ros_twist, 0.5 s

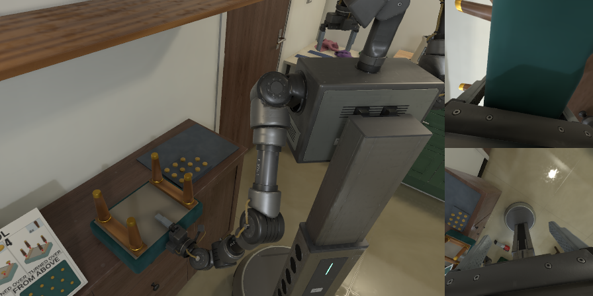R 380 -70 581, 0 0 -100, 0 -100 0, 110. L 17 611 38, 71 70 0, 0 0 -100, 98. Base. Camera -652 526 970, 76 -14 -64, -14 -99 6

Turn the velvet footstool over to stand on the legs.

right_twist: {linear: {x: 0.000, y: 0.000, z: 0.000}, angular: {x: 0.00, y: 0.00, z: 0.00}}
right_gripper: {position: 0.110}
left_twist: {linear: {x: 0.000, y: 0.002, z: 0.006}, angular: {x: 0.00, y: 0.00, z: 0.00}}
left_gripper: {position: 0.065}
cmd_vel: {linear: {x: 0.000, y: 0.000}, angular: {z: 0.000}}
